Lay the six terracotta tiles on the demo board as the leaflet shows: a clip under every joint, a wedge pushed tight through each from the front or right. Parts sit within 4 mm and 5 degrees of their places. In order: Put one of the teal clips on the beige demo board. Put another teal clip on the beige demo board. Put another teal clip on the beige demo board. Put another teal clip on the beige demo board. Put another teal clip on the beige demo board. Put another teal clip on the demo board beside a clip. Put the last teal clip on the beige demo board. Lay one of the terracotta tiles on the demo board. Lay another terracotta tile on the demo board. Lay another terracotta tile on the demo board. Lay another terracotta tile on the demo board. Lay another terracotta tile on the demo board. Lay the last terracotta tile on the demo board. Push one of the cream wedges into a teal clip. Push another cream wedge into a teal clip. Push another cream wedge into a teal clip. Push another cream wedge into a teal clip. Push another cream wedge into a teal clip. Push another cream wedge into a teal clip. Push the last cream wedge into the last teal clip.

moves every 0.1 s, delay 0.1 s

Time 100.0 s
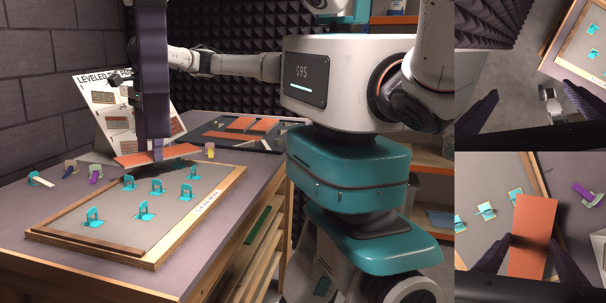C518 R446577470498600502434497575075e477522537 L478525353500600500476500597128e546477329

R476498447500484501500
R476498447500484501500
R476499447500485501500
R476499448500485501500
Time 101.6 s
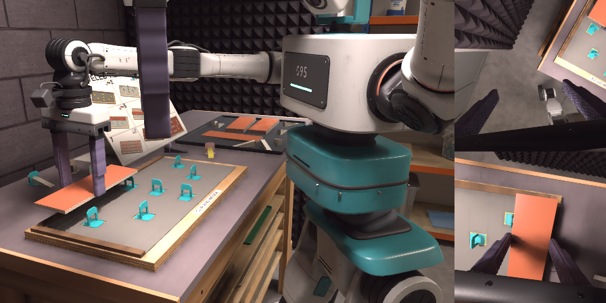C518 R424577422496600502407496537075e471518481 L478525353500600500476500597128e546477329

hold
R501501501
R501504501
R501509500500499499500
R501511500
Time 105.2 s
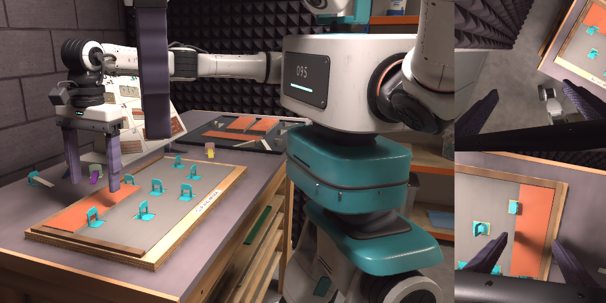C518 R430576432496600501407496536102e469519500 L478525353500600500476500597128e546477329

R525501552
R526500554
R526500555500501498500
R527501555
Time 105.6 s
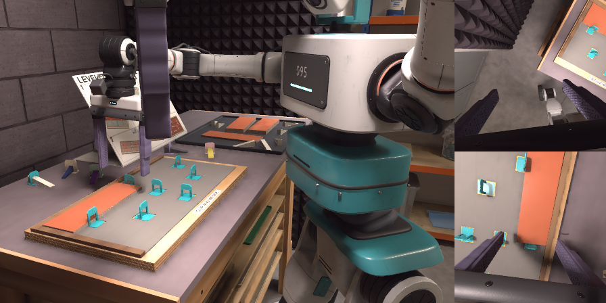C518 R440576452496600501407496536104e471521520 L478525353500600500476500597128e546477329

R527501554e524500553
R527501553e528498550
R528500553
R528500554
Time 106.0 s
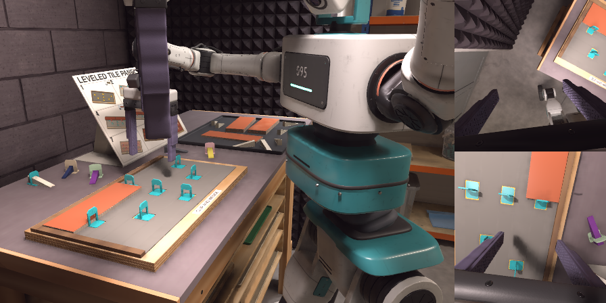C518 R453576479496600500407496537104e486522550 L478525353500600500476500597128e546477329

R528500554
R528501553
R528501553500500498500
R529500553
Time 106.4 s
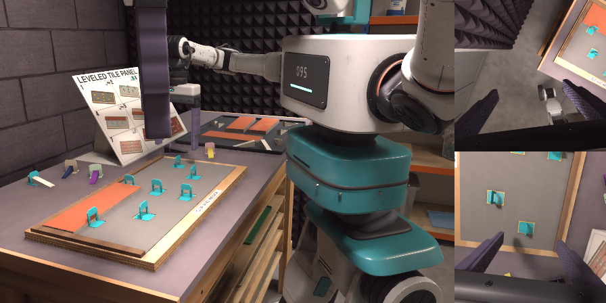C518 R466576503497600500407497537104e508522569 L478525353500600500476500597128e546477329

R529500553
R529500552
R530500552
R530500552
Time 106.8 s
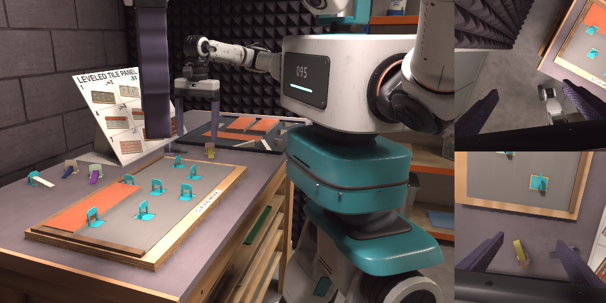C518 R477576523497600500407498537104e530521577 L478525353500600500476500597128e546477329

R529500552501500499500e561502501
R529500551e557506496
R530500551e554504491
R531501551e552497487
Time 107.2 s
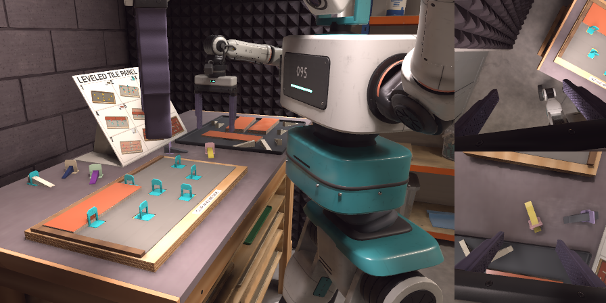C518 R492576549498600500407498537104e565523577 L478525353500600500476500597128e546477329

R531500551500500499500e546489484
R531500551e539491484
R531499551501500499500e532499485
R532500551e524502487
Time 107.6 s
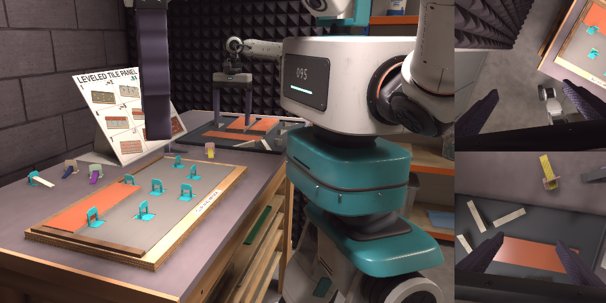C518 R507576572499600499407499537104e583520570 L478525353500600500476500597128e546477329

R532500550e519504489
R531500550
R532500550
R532500549
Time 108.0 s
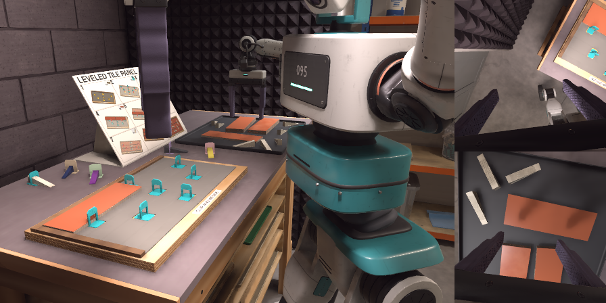C518 R521576594499600499407499537104e591520565 L478525353500600500476500597128e546477329

R528502543e503500498
R523505536501500499500e500503500
R516511526
R509517516
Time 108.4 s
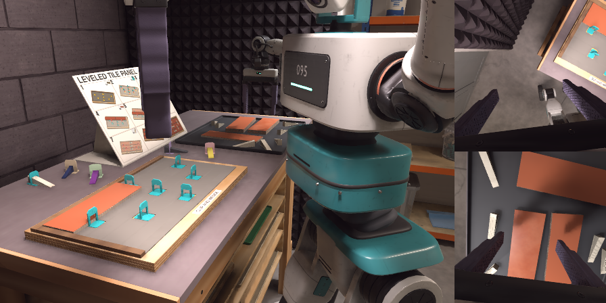C518 R533577610499600499407500537104e591521565 L478525353500600500476500597128e546477328

R504516508
R501511502
R499505500
hold
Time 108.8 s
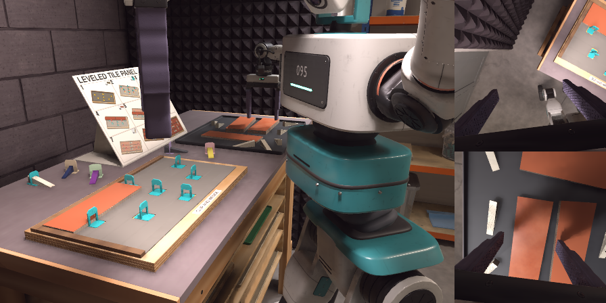C518 R535584615500600500407500537104e591523565 L478525353500600500476500597128e546477329

hold
hold
R500501500500500500481
R500504500500500500480
R500508500
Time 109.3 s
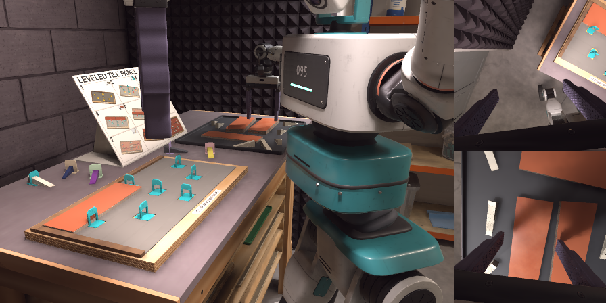C518 R535585615500600500407500537104e591523565 L478525353500600500476500597128e546477329

R501511499
R501512499
R500511500
R500508500
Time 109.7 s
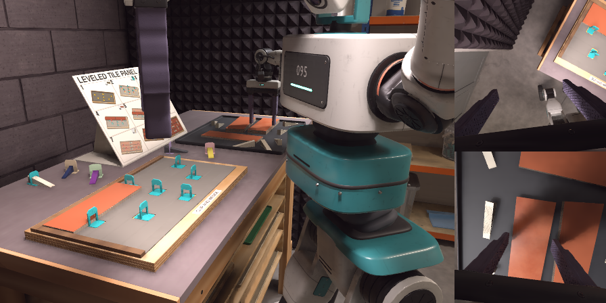C518 R535590614500600500407500537084e591524565 L478525353500600500476500597128e546477329

R500505500
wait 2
R500500500500500500460
R500500500500500500460
R500500500500500500460
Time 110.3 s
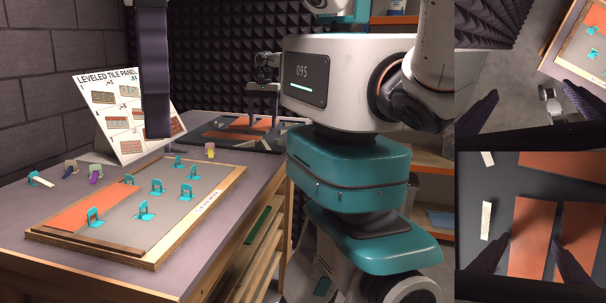C518 R535591614500600500407500537084e591525564 L478525353500600500476500597128e546477329

hold
R500500500500500500460
R500500500500500500490
R500499500500500500490e500502500
R500496500500500500490e500502500
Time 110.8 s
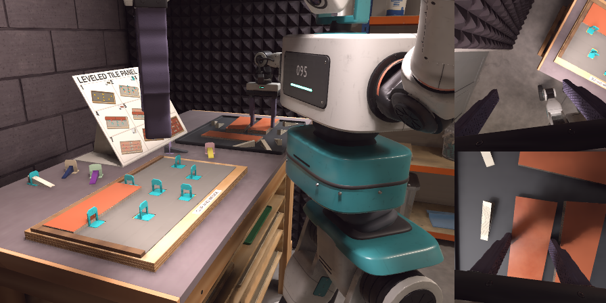C518 R535591614500600500407500537075e591525564 L478525353500600500476500597128e546477329

R500492500e500500500
R499484500
R499477500
R500473500
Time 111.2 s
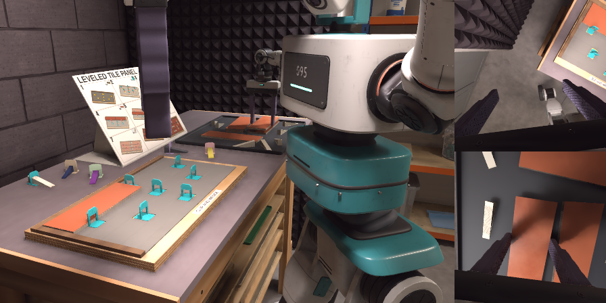C518 R535588614500600500407500537075e591524565 L478525353500600500476500597128e546477329

R500475500
R501482500
R501489500
R500494500
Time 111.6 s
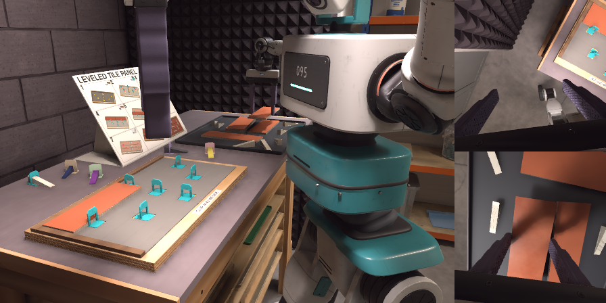C518 R535577614500600500407500537075e591519565 L478525353500600500476500597128e546477329

hold
hold
hold
R497499496
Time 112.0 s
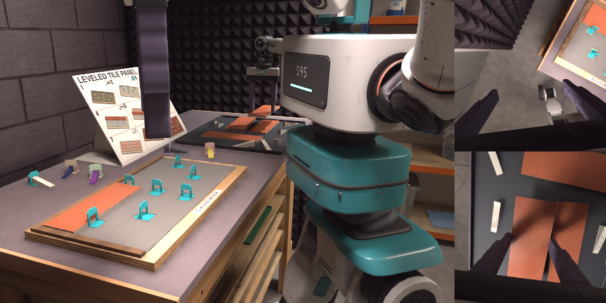C518 R535576614500600500407500537075e591519565 L478525353500600500476500597128e546477329

R492499490e499504501
R485499482
R478499473
R472499464
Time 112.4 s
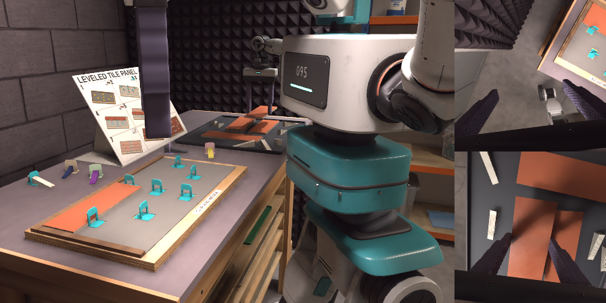C518 R530576609500600500407500537075e591520565 L478525353500600500476500597128e546477329

R467499457e493503505
R465499454500499501500
R465499454
R465499453
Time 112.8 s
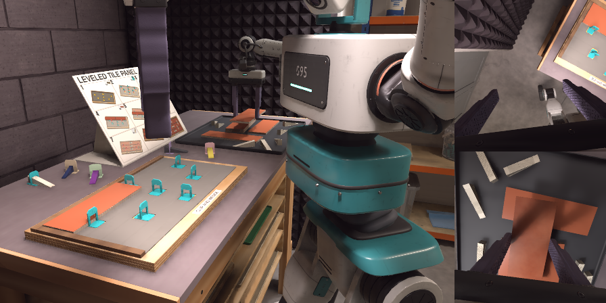C518 R516576590499600501407499536075e588521567 L478525353500600500476500597128e546477329

R465499452e477499513
R466499452500500501500e471502514
R467499452e466500514
R467500452e460498514
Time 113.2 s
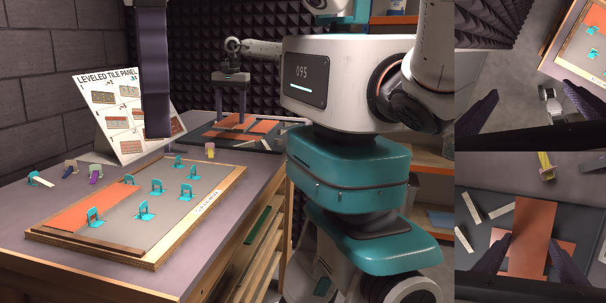C518 R498576566499600501407498536075e573520574 L478525353500600500476500597128e546477329

R467500452e455500513
R468498452500500501500e450501510
R469499451
R469499450
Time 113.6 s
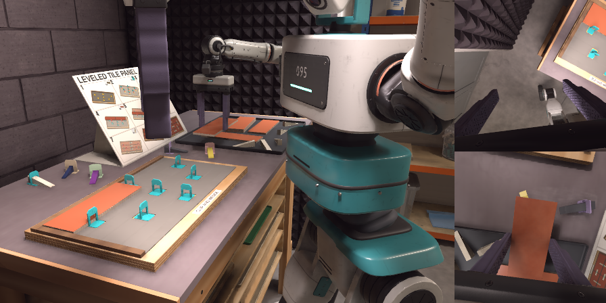C518 R484576544498600502407498537075e550520579 L478525353500600500476500597128e546477329

R470499450
R470499450499500501500
R470499450500500502500
R471499450
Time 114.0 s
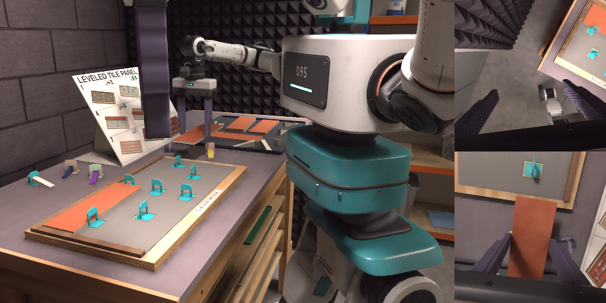C518 R470576522498600502407497537075e522522575 L478525353500600500476500597128e546477329

R472499450
R472499450e446503470
R473499449e451500467
R473499449
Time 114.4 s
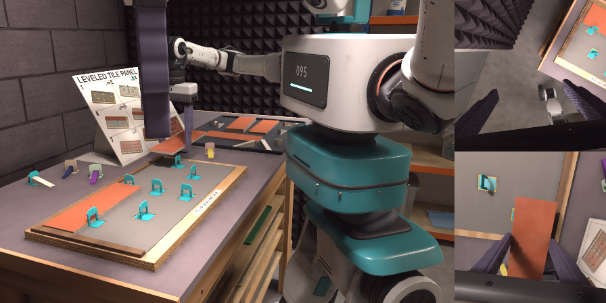C518 R458576499497600502407497537075e497524561 L478525353500600500476500597128e546477329

R474499450500499502500
R478499457
R483499466
R489499477
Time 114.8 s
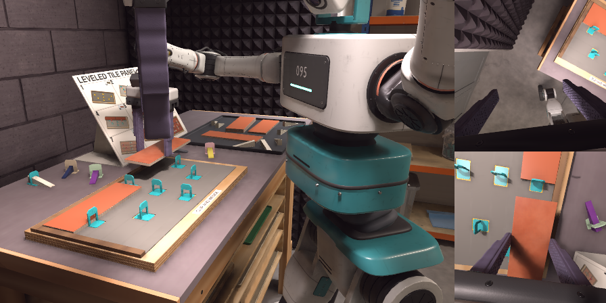C518 R448576480496600502407496536075e482524545 L478525353500600500476500597128e546477329

R493500487
R497500494
hold
hold
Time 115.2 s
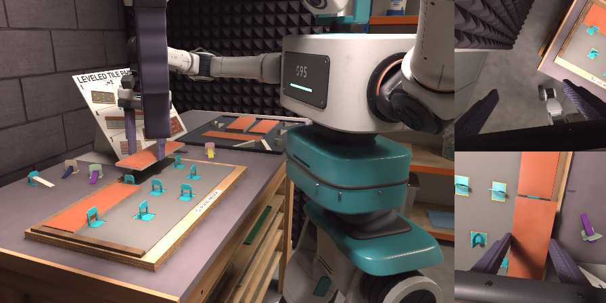C518 R446577476496600501407495536075e480525542 L478525353500600500476500597128e546477329

R500499501
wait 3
R500501500
R500504500500501499500
R500508501
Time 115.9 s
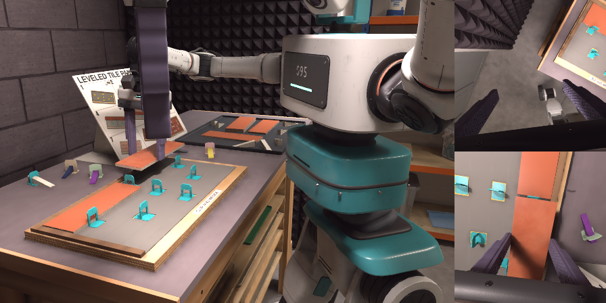C518 R446577476496600501407496536075e480525542 L478525353500600500476500597128e546477329

R500510501
R500508500
R501506499
R501506498
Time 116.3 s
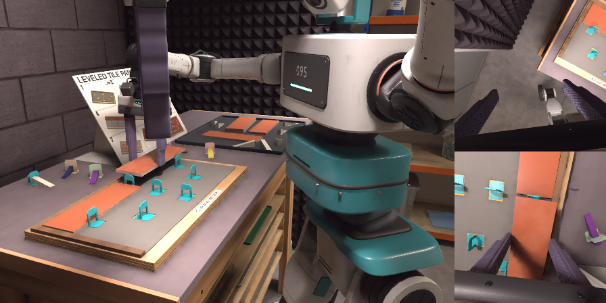C518 R446581476497600501407496537075e480526542 L478525353500600500476500597128e546477329

R501506497
R501505497
R501504498
R501504499
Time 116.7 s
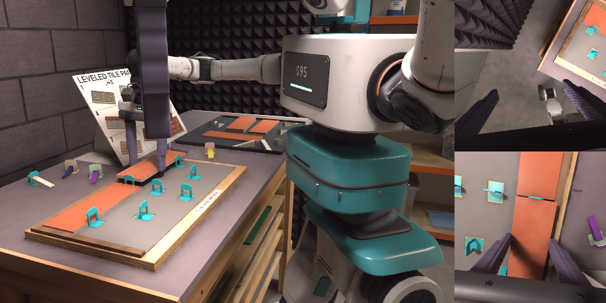C518 R446584475496600501407496537075e480528542 L478525353500600500476500597128e546477329

R501504499
R500504500
R500505500
R500504500
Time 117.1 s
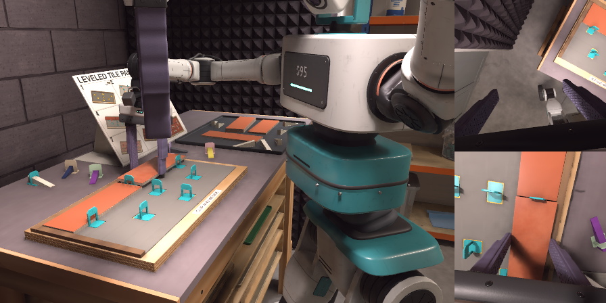C518 R446587475496600501407496537075e480529542 L478525353500600500476500597128e546477329

R500502500
hold
hold
hold
